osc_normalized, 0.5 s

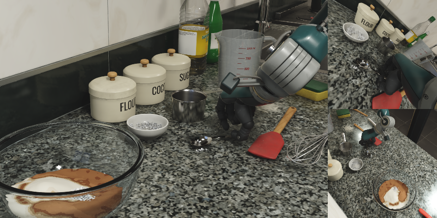R 432 -476 10, 2 -13 -99, 21 -97 13, 6, tips 17 32 106, 18 62 108, 7 43 74, -10 40 66, -22 39 59. Camera 747 263 391, -21 -90 -38, -98 22 2

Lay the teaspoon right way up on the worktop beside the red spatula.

[-0.008, 0.005, -0.060, 0.011, -0.006, -0.001, 0.87, 0.000, 0.000, 0.000, 0.000, 0.000, 0.000, 0.000, 0.000, 0.000, 0.000, 0.000, 0.000, 0.000, 0.000, 0.000]
